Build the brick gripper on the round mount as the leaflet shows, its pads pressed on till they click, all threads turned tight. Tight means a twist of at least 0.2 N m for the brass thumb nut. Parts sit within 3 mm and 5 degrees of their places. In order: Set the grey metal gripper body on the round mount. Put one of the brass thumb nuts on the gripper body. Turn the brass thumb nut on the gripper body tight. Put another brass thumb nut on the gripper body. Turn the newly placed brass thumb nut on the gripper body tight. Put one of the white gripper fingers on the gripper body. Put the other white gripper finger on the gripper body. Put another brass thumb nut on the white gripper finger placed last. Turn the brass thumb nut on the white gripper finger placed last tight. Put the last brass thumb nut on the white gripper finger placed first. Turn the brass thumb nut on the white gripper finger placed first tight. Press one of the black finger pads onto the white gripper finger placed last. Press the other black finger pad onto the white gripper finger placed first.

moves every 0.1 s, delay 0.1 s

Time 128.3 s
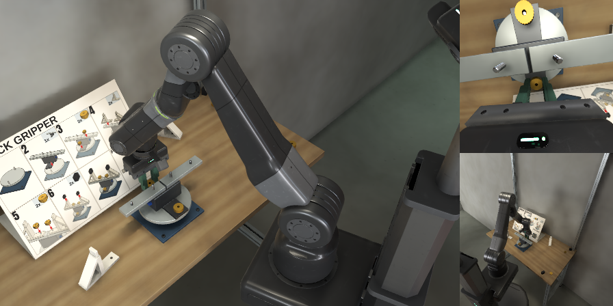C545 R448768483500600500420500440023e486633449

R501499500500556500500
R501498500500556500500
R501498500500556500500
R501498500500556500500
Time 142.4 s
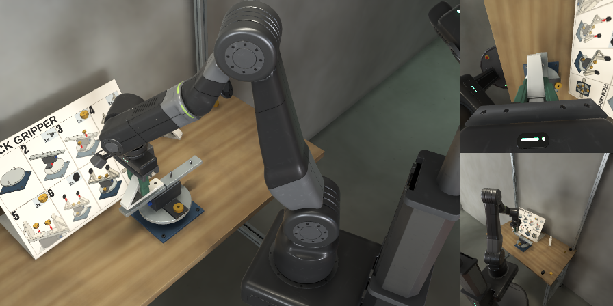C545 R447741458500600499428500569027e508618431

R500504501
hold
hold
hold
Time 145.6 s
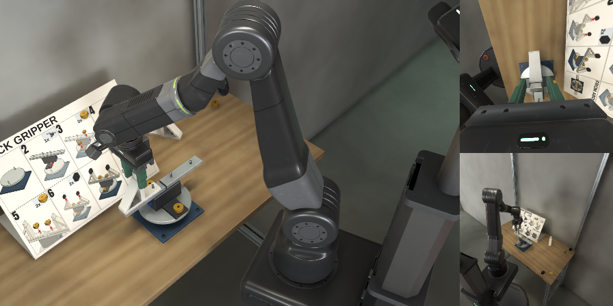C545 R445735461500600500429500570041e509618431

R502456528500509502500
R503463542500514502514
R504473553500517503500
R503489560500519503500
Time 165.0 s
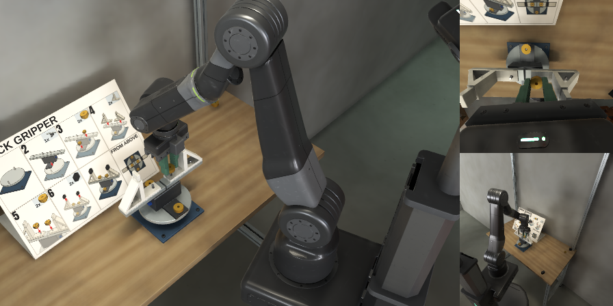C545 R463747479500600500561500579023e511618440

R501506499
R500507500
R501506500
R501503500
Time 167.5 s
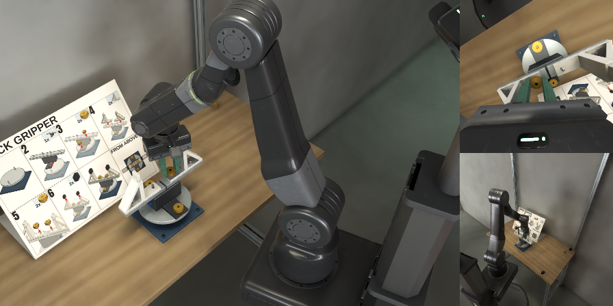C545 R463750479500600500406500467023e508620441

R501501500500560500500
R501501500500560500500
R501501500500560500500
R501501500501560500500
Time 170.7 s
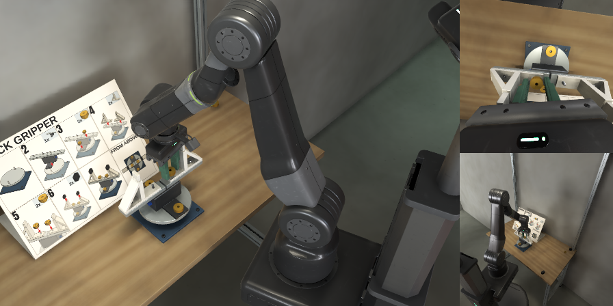C545 R463750479500600500455501411031e508620441

R501499500500444500500
R501499500500444500500
R501500500500444500500
R500500499500444499500
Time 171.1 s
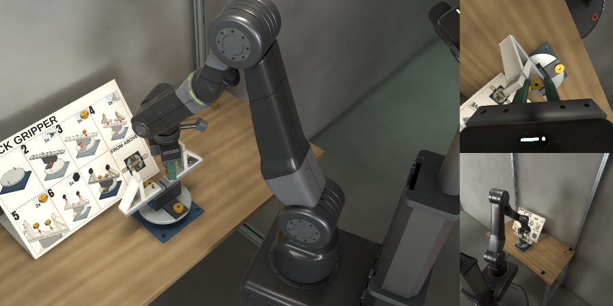C545 R463750479500600500537500407031e508620441

R500499499500444500500
R501499499500444500500
R501500500500444500500
R501500500500444500500
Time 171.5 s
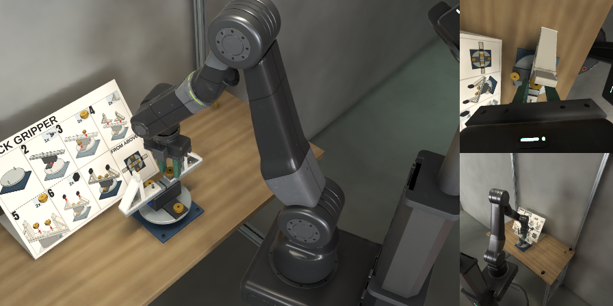C545 R463750479500600500594500466031e508620441

R501499500500444500500
R501499500500448500469
R500500500500468500500
R501500499500489500500
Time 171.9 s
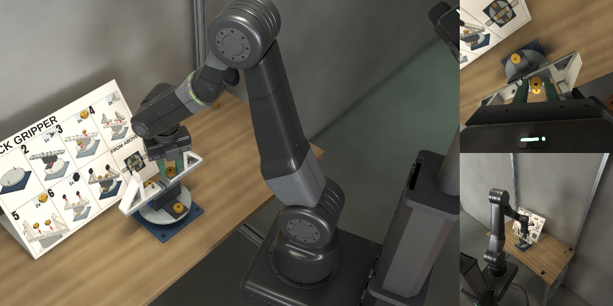C545 R463750479500600500589500546031e508620441

hold
hold
R501499500
hold
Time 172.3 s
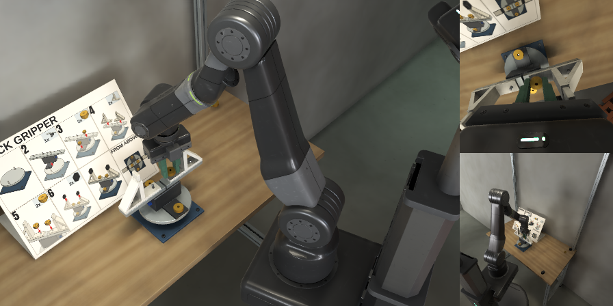C545 R463750479500600500584500555023e508620441

hold
R501499500500523500500
R501499500500547500500
R501499500500555500500
R501499500500556500500
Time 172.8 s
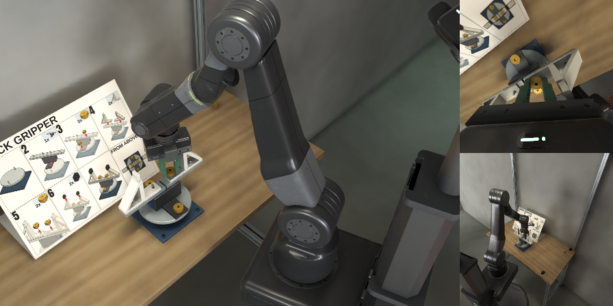C545 R463750479500600500594500533023e508620441

R501499500501556500500
R501499500501556500500
R501499500500556500500
R501499500500556500500
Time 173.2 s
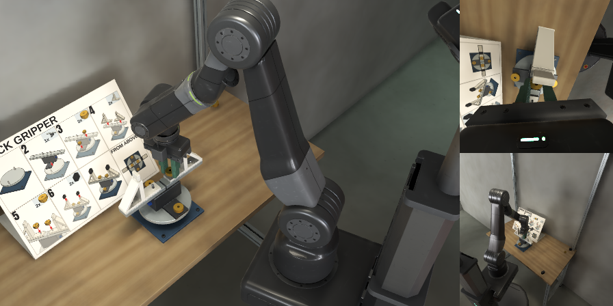C545 R463750479501600500582500443023e508620441

R501499500501556500500
R502499500501556500500
R502499500500556500500
R502499500500556500500
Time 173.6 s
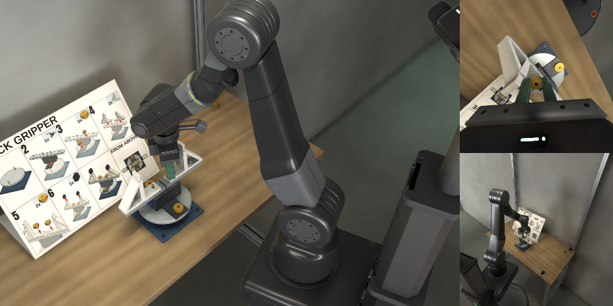C545 R463751479501600500522500402023e508620441

R502499500501556500500
R502499500501556500500
R501499500500556500500
R501499500500556500500
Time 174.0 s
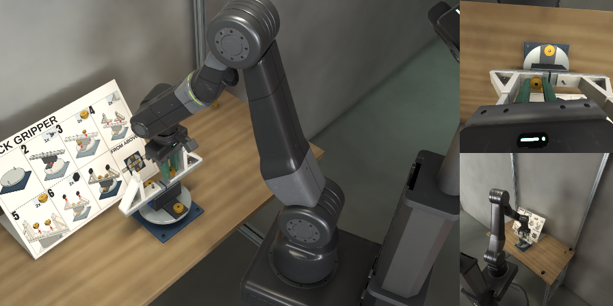C545 R463751479500600500433500425023e508620441

R501499500501556500500
R501499500501556500500
R501499499501557500500
R501499499500557500500
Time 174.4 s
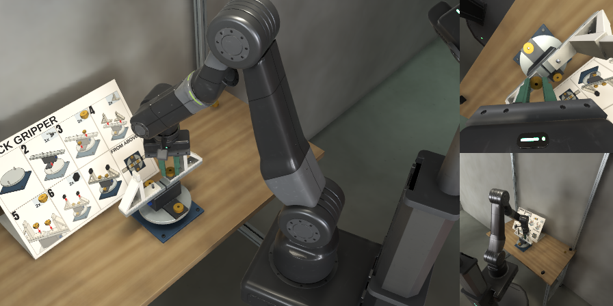C545 R463751479500600500400500501023e507620441

R501499500500556500500
R501499500501556500500
R501499500501556500500
R501499500500556501500
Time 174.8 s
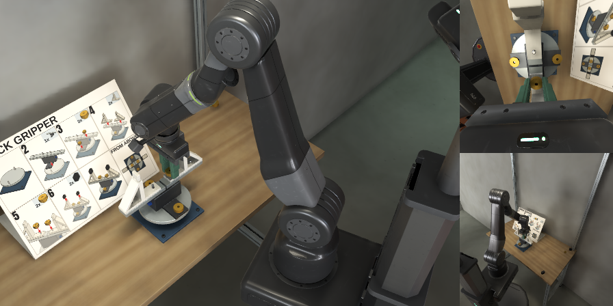C545 R463751479501600500435500576023e507620441

R501499500500556501500
R501499500501552500510
R501499500501533500508
hold
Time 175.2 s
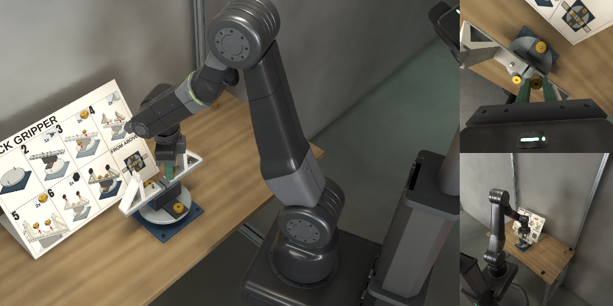C545 R463751479500600500511500599023e508620441

hold
hold
R501499499500500500500
hold
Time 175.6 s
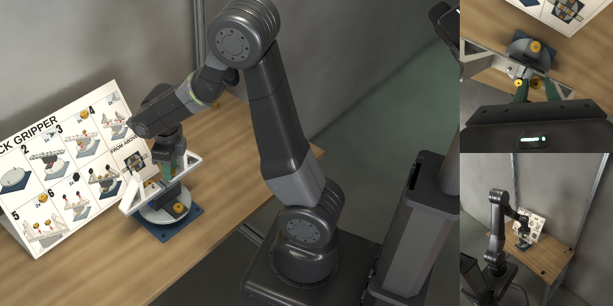C545 R463751479500600500521500598031e508620441

R500499500
hold
hold
hold
R501500499500476500500
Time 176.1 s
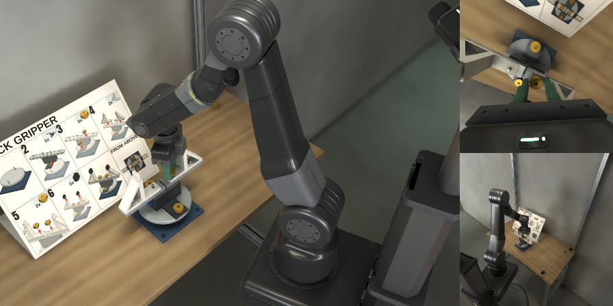C545 R463750479500600500521500598031e508620441

R501500499500453500500
R501499500500445500500
R501499500500444500500
R501500500500444500500
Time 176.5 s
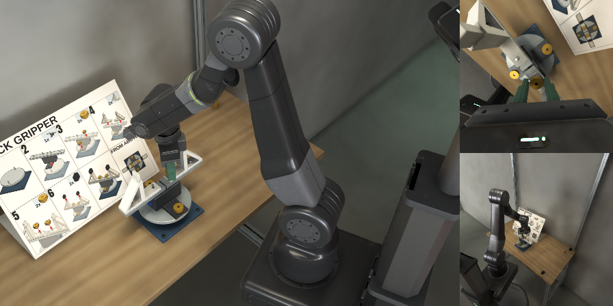C545 R463750479500600500467500594031e508620441

R500500500500444500500
R500499500500444500500
R501499499500444500500
R501500499500444500500
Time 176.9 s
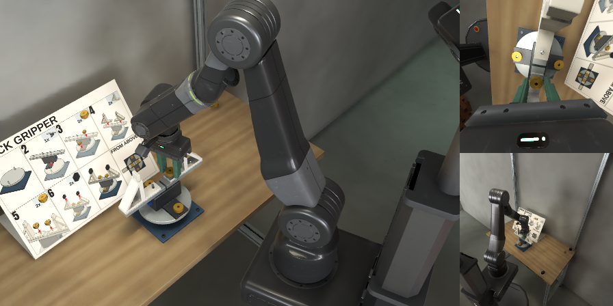C545 R463750479500600500412500547031e508620441

R501500500500444499500
R501499500500444499500
R500499499500444500500
R500499499500445500500
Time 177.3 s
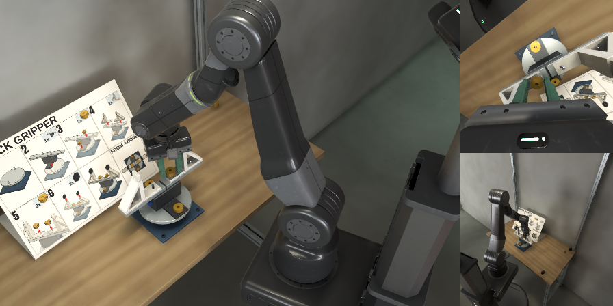C545 R463750479501600500411501455031e508620441

R501500500500445500500
R501500500500444500500
R501500500500444500500
R501499500500444499500
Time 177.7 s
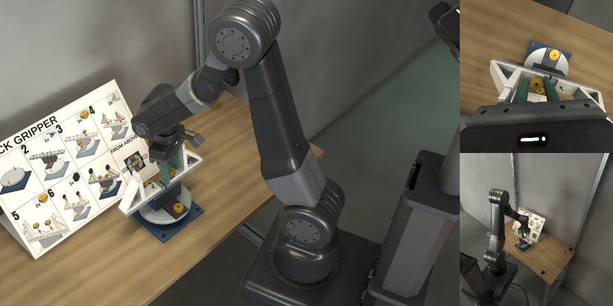C545 R463750479500600500474500403031e508620441

R501499500500444499500
R500500499500444500500
R501500499500444500500
R501499500500444500500
